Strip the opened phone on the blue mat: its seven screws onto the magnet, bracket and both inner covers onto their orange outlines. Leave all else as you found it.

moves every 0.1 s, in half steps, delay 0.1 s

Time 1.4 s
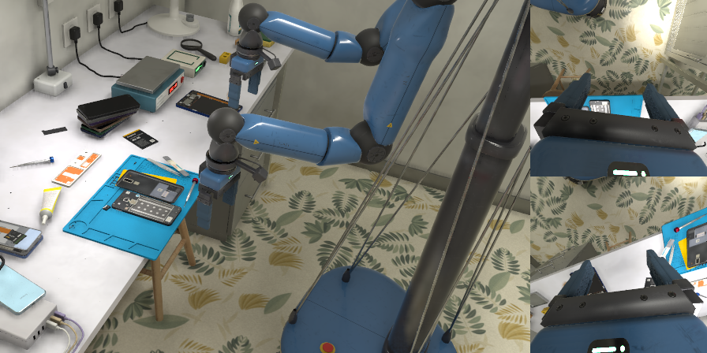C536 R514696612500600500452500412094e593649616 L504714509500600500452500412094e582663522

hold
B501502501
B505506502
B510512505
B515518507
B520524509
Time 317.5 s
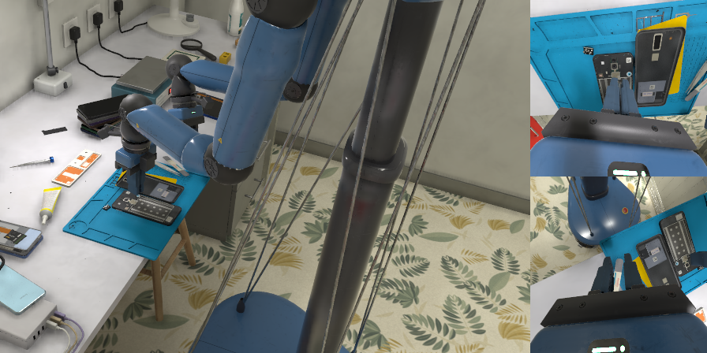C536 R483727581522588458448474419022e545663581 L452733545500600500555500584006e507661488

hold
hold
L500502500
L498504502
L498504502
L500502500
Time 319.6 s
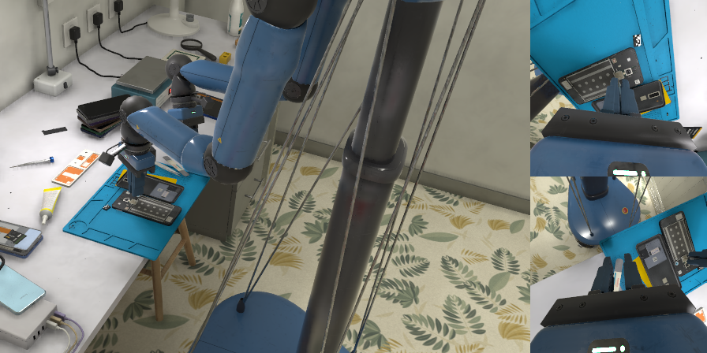C536 R483727581522588458448474419022e545663581 L452734546500600500422500562006e507661489

L500500500500390500500
L500500500500390500500
L500500500500390500500
L500500500500392500500
L500500500500390500500
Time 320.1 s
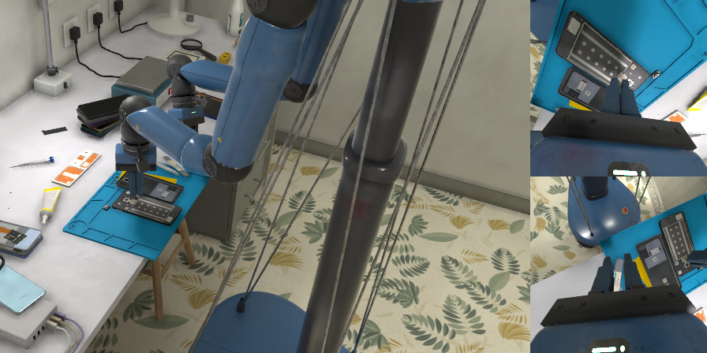C536 R483727581522588458448474419022e545663581 L452734546500600500407500463006e507661489

L500500500500390500500
L502500500500390500500
L500500500500390500500
L500500500500390500500
L500500500500392500500
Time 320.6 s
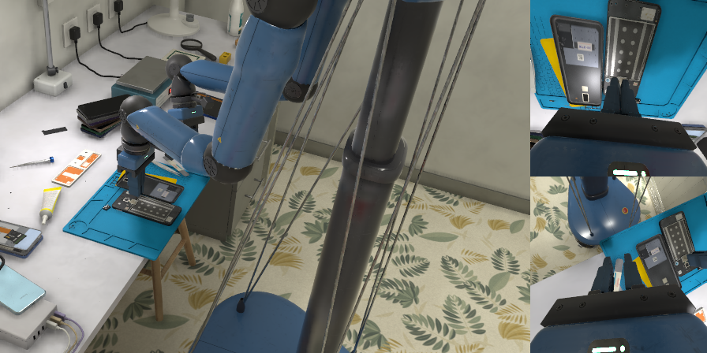C536 R483727581522588458448474419022e545663581 L452734546500600500485500401006e507661489

L500500500500390500500
L500500500500390500500
L500500500500390500500
L500500500500390500500
L500500500500390500500
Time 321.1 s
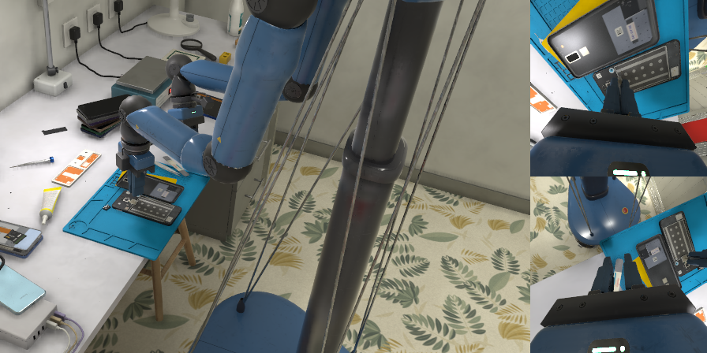C536 R483727581522588458448474419022e545663581 L452734546500600500571500429006e507661489

L500500500500390502500
L500500500500390502500
L500500500500390500500
L500500500500398500500
L500500500500438500500
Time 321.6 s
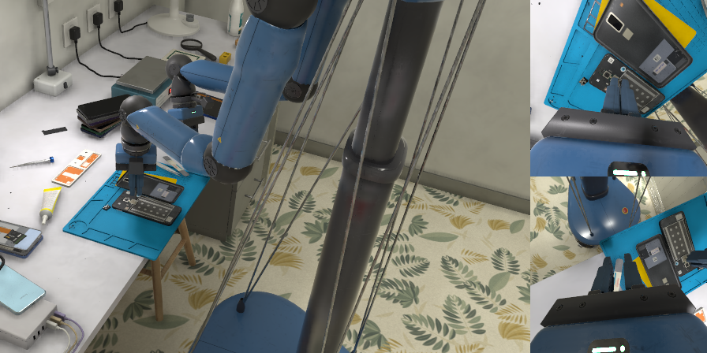C536 R483727581522588458448474419022e545663581 L452734546500600500594500535006e507661489

L500500500500478500500
hold
hold
L500500500500500500510
L500500500500500500507
hold
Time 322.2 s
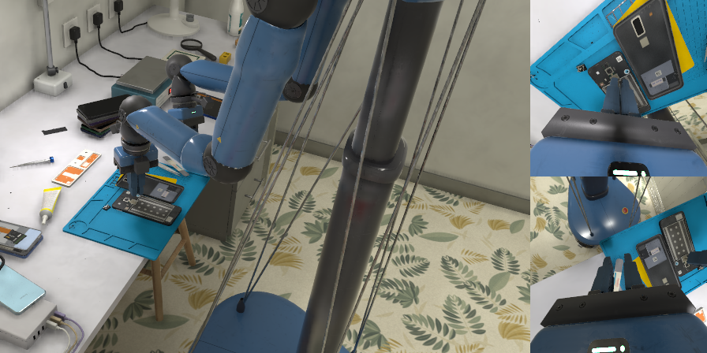C536 R483727581522588458448474419022e545663581 L452734546500600500585500552006e507661489

hold
L500502500500508500500
L500502500500546500500
L502502498500588500500
L502502498500606500500
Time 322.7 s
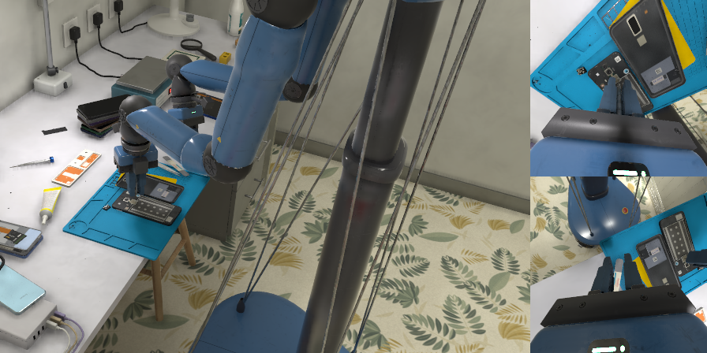C536 R483727581522588458448474419022e545663581 L452734546500600500592500539013e507661489

L500502500500610500500
L500502500500612500500
L500502500500612500500
L500502500500612500500
L500502500500610500500
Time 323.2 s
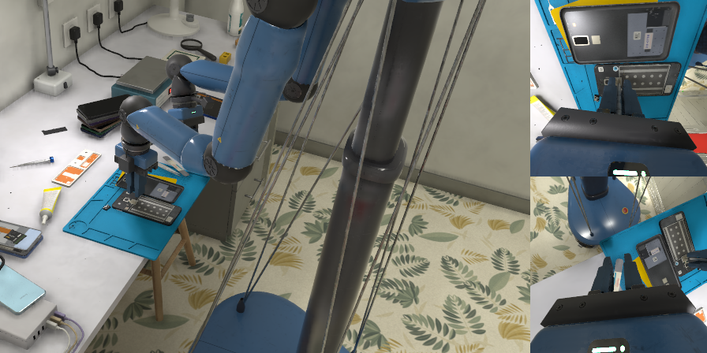C536 R483727581522588458448474419022e545663581 L452734546500600500581500441013e507661489

L502502498500610500500
L502502498500610500500
L500502500500610500500
L500502500498612500500
L500502500498612500500
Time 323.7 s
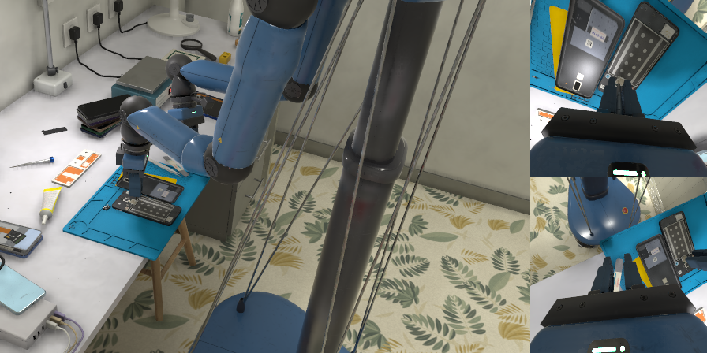C536 R483727581522588458448474419022e545663581 L452734546500600500480500402013e507661489

L500502500500610500500
L500502498500610498500
L502502498500612500500
L502502500500612500500
L500502500500610500500
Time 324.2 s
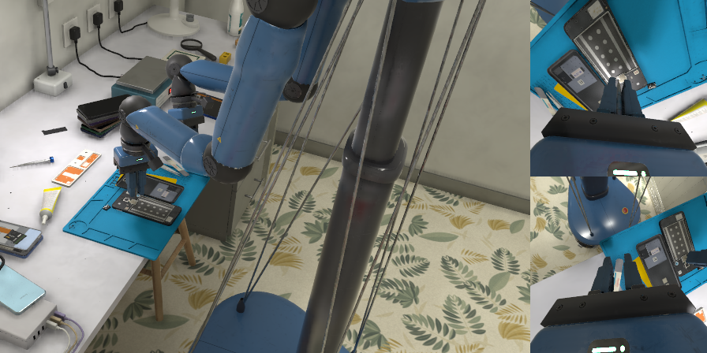C536 R483727581522588458448474419022e545663581 L452734546500600500409500459013e507661489

L500502500500610500500
L500502500500610500500
L500502500500612500500
L500502498500612500500
L502502498500610500500
